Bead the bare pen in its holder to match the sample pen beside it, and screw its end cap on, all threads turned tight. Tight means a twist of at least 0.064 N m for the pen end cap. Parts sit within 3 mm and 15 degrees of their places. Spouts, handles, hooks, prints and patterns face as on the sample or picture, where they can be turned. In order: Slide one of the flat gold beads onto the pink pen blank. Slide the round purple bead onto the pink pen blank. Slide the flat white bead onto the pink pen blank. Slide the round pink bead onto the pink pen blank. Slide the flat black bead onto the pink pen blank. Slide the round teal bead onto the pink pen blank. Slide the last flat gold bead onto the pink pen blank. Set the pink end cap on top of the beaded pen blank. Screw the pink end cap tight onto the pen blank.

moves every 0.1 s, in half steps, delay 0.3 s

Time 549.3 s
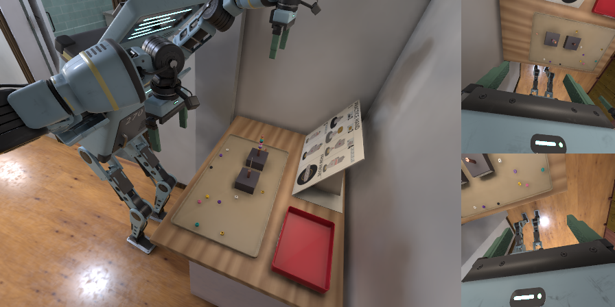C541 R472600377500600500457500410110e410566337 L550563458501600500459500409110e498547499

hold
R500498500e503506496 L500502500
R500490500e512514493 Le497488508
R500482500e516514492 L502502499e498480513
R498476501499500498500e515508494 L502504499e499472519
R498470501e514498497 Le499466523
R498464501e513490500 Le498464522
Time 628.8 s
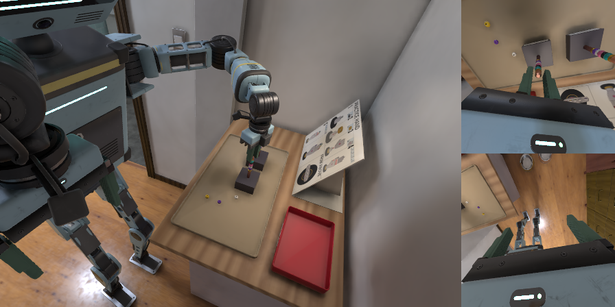C541 R458577293500600500453500412110e399558258 L537638404500600500558500581021e504572473

L500500500500380500500
L502500499500378500500e499492498
L500502500500378500500
L500500500500380500500e501494497
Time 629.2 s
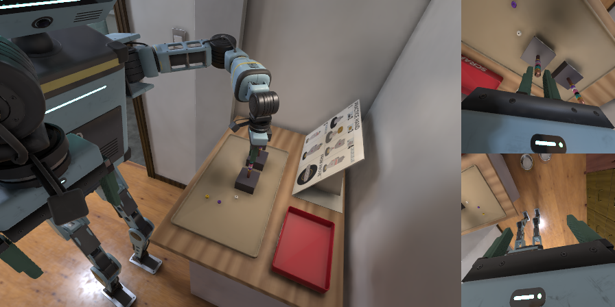C541 R458577293500600500453500412110e398557258 L537638404500600500473500596021e504572473

L498502501499380503500
L500500500499382503500e500494500
L500498500500380500500
L500500500500378500500
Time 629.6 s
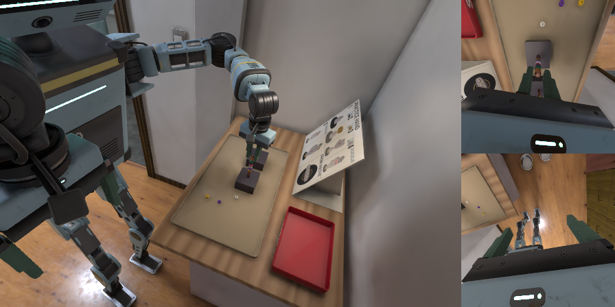C541 R458578293500600500453500412110e399558258 L537638404500600500408500539021e504571473

L500500500501380502500e499492498
L500500500501380502500
L500500500500378500500
L500502500500380500500e501496497
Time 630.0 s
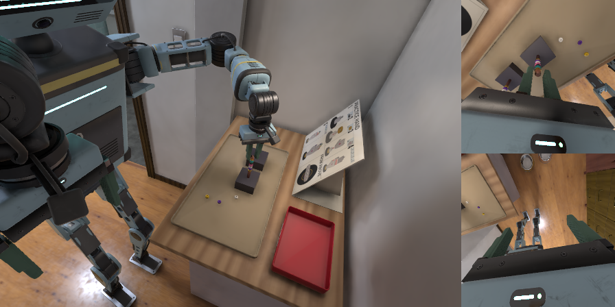C541 R458577293500600500453500412110e399557258 L537638404500600500412500453021e504570472

L500500500501380502500
L500498500499380503500e499492498
L500502500500380500500
L500500500500378500500
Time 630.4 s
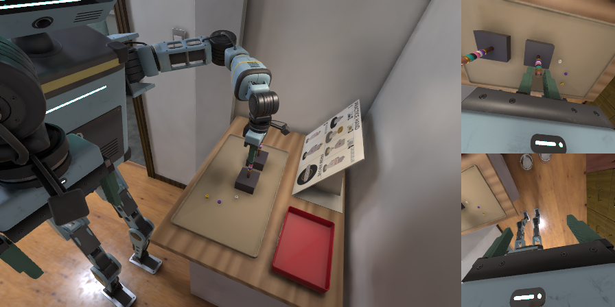C541 R458577293500600500453500412110e399558258 L537638404500600500481500402021e504568472

L499502498500380500500e499492498
L500500500500380500500
L500498500500380500500
L498502501501380502500e501494497
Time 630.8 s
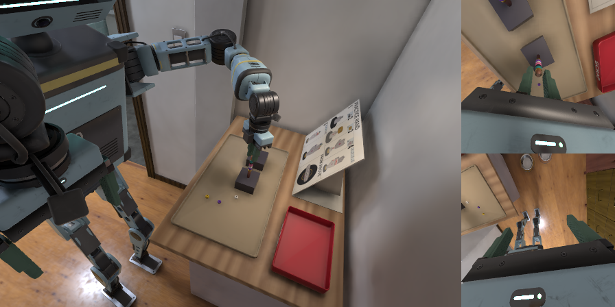C541 R458577293500600500453500412110e398557258 L537638404500600500565500424021e504567472

L500500500501396502486
L502500499500478500500
L500498500499568498500e499500503
L501500502499612498500
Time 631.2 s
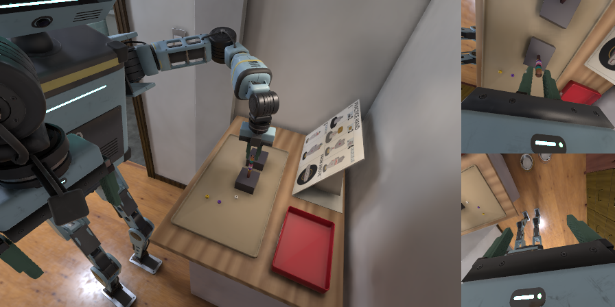C541 R458577293500600500453500412110e398557258 L537638404499600500600501498013e504566471

L500500500500620500500
L500500500500620500500e500504500
L500502500500620500500
L500502500500620500500
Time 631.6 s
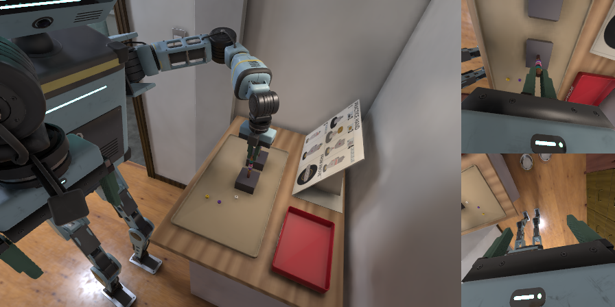C541 R458577293500600500453500412110e399558258 L537638404500600500578500437011e504567472

L500504500500622500500e501506502
L500504500500620500500
L500504500499620498500
L500506500499622498500e499504503
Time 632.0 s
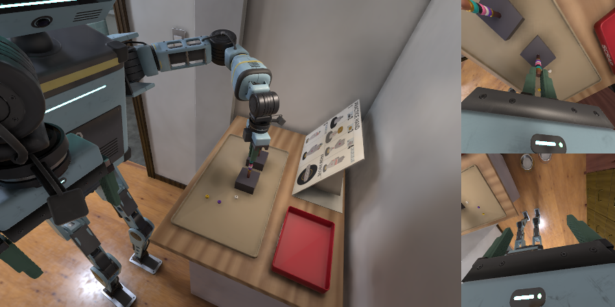C541 R458577293500600500453500412110e398557258 L537638404500600500500500400011e504568472

L500504500500620500500
L500504500500620500500
L500506500500622500500e502506499
L500504500500620500500
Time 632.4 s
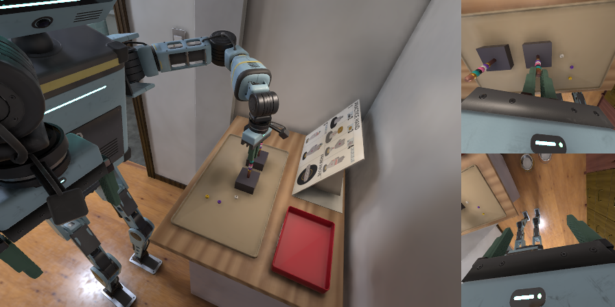C541 R458577293500600500453500412110e398557258 L537638404500600500422500437011e504569472

L500504500500620500500
L500504500500620500500e499504503
L501504502499620498500
L500504500499622498500e499502503
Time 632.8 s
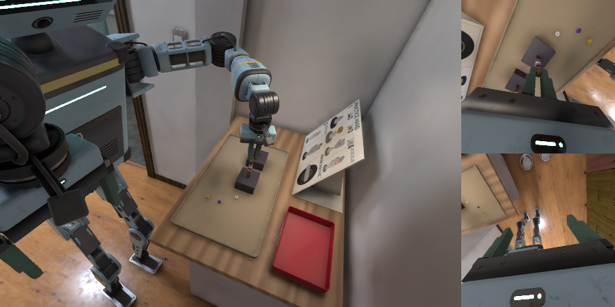C541 R458577293500600500453500412110e399558258 L537638404500600500402500521011e504571472

L500504500501622497500
L500504500501620497500
L501504502500620500500e500504500
L500504500500618500500
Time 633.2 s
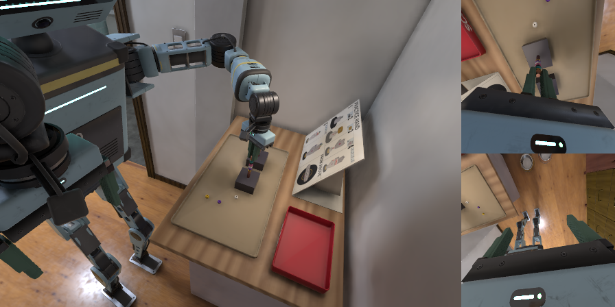C541 R458577293500600500453500412110e399558258 L537638404500600500455500589011e504571473

L500504500500616500500
L498504501500616500500e499502503
L500504500500612500500
L500504500500576500500
